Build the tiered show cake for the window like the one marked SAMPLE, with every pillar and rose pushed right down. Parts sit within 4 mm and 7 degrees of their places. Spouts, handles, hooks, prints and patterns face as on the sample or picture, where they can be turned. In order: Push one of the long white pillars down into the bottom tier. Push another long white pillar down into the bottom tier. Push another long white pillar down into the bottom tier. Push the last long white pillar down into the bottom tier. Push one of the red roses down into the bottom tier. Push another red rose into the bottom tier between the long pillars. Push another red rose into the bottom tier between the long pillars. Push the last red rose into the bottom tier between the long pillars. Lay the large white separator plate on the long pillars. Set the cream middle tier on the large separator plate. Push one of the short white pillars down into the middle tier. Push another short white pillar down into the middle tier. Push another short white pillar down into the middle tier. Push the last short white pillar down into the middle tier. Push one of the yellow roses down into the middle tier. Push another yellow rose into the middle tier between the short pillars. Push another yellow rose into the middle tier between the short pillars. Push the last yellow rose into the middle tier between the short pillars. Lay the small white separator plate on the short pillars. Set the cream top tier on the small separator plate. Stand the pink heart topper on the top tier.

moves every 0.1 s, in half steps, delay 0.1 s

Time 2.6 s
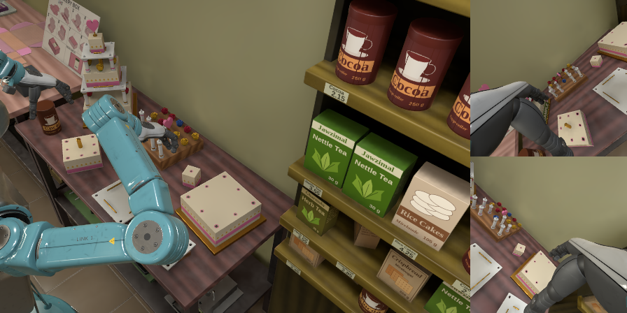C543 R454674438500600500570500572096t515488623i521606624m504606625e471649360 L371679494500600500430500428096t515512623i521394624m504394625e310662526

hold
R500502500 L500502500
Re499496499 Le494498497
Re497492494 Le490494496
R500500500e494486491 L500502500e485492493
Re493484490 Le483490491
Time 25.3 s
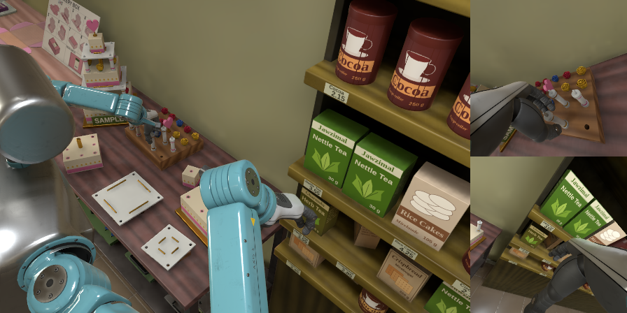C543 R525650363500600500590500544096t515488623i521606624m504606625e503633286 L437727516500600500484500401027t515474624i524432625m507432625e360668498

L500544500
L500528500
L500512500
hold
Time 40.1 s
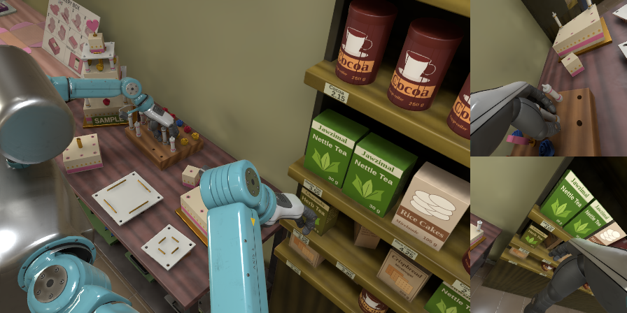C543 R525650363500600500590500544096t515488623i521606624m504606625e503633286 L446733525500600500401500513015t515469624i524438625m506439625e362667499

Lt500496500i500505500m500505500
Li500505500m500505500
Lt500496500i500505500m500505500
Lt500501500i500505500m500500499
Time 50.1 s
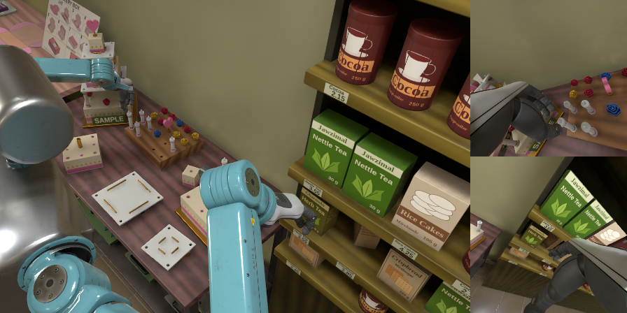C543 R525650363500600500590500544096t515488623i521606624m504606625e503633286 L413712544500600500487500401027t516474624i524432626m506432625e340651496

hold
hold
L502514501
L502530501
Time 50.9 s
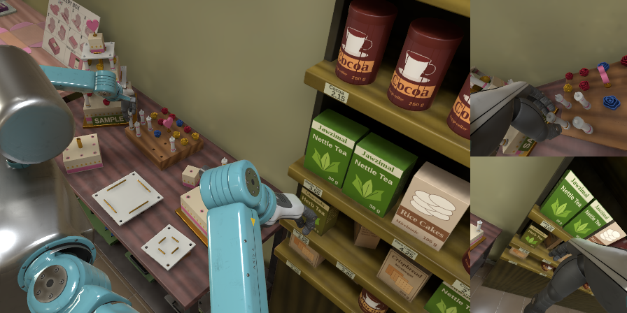C543 R525650363500600500590500544096t515488623i521606624m504606625e503633286 L413723544500600500487500401027t516474624i524432626m506432625e342654496

L501550498
L498538499
L500520500
hold
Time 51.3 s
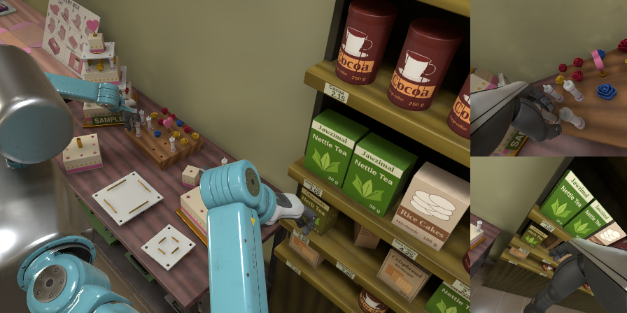C543 R525650363500600500590500544096t515488623i521606624m504606625e503633286 L413733544500600500487500401027t516474624i524432626m506432625e345657497

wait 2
Lt500495500i500506500m500505500
hold
Li500506500m500505500
Lt499496500i500506500m500505500
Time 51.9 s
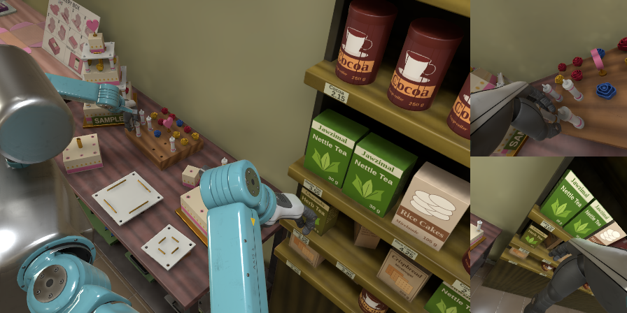C543 R525650363500600500590500544096t515488623i521606624m504606625e503633286 L413733544500600500487500401019t516470624i524437626m506436625e345657497

Lt499496500i500506500m500505500
Lt500496500i500506500m500505500
Lt500496500i500506500m500506500
Lt500495500i500506500m500505500
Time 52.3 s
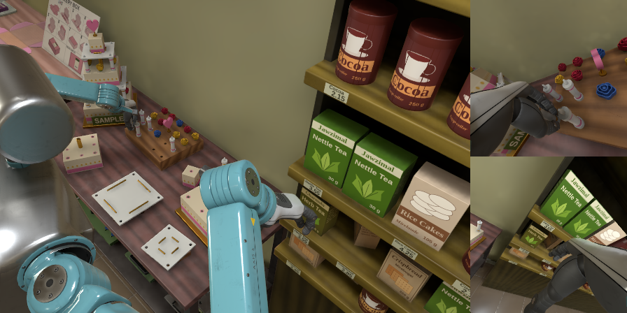C543 R525650363500600500590500544096t515488623i521606624m504606625e503633286 L413733544500600500487500401010t515467624i524443626m506441626e345657497

Lt500497499i500503499m500502499
Lt501491497i499505498m500504497
Lt502485494i498507496m499507495
Lm499507496
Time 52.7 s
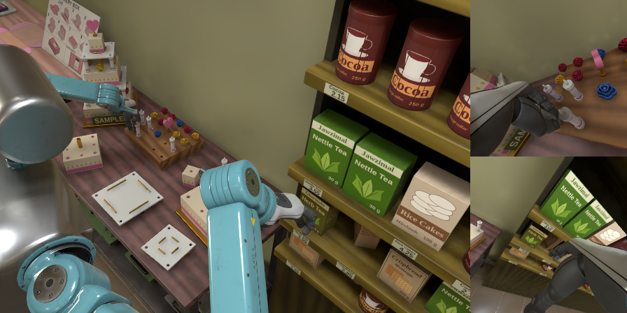C543 R525650363500600500590500544096t515488623i521606624m504606625e503633286 L413733544500600500487500401007t515466625i524446626m507442626e345657497

Lt501489497i498505498m499507497
Lm500505498
L500490500
L500472500
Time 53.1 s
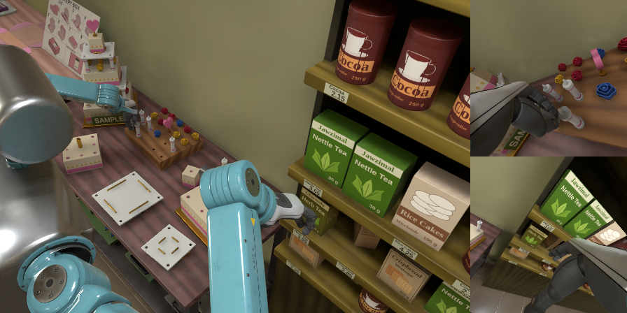C543 R525650363500600500590500544096t515488623i521606624m504606625e503633286 L413733544500600500487500401004t515464624i524445626m506443625e345657497

L500452500
L501436498
L502426497
L505422494500504500500
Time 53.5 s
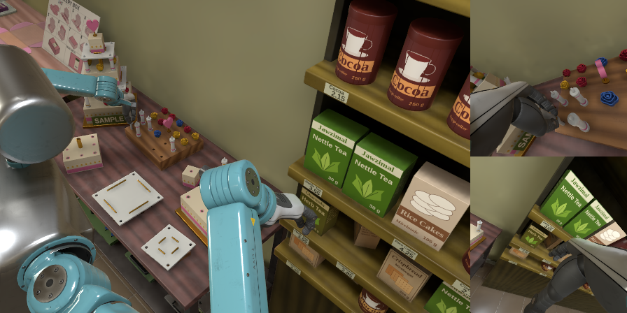C543 R525650363500600500590500544096t515488623i521606624m504606625e503633286 L413722544500600500487500401005t515464624i524445626m506443625e342653496

L511422485500508500500
L519424474500512500500
L527432460499516502500
L536442447499524502500
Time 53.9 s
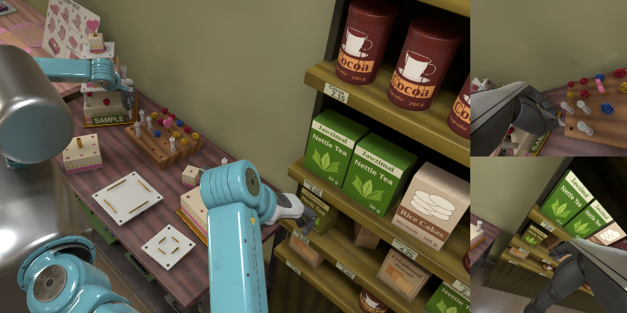C543 R525650363500600500590500544096t515488623i521606624m504606625e503633286 L415707541500600500482501402005t515464624i524445626m506443625e340650496

L545458434498530499500
L552474424498534499500
L556490420500536500500
L556500420500536500500
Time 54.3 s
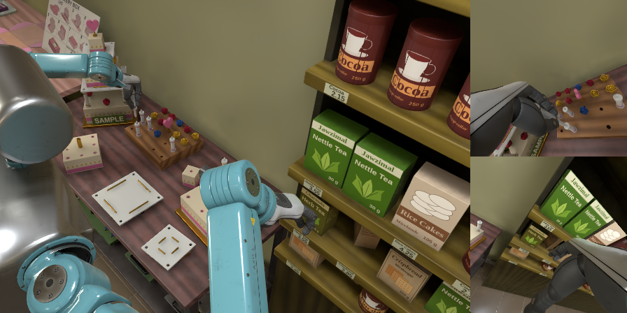C543 R525650363500600500590500544096t515488623i521606624m504606625e503633286 L426698525500600500459500409005t515464624i524445626m506443625e342650497

L556508417500536500500e529510511
L556510417498538499500
L557510418497538500500
L556510417499536502500
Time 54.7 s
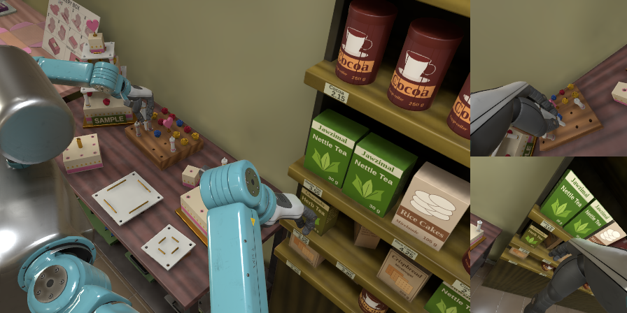C543 R525650363500600500590500544096t515488623i521606624m504606625e503633286 L436699510500600500439501421005t515464624i524445626m506443625e347652499

L556510417500536500500
L554510418498538499500
L557510418498538499500
L556510417500536500500e564518504
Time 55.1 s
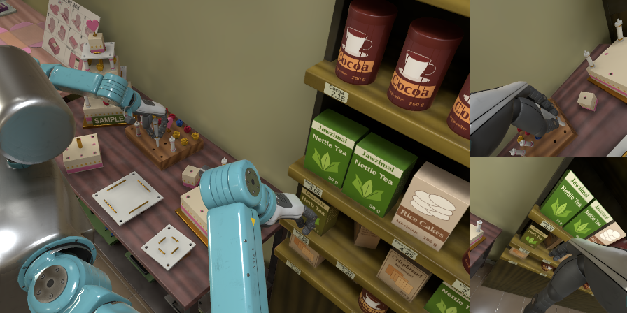C543 R525650363500600500590500544096t515488623i521606624m504606625e503633286 L449701490500600500417500444005t515464624i524445626m506443625e362658501

L556510417500536500500e566516501
L556510417500538500500e568518498
L557512418498538499500
L557510418498536499500
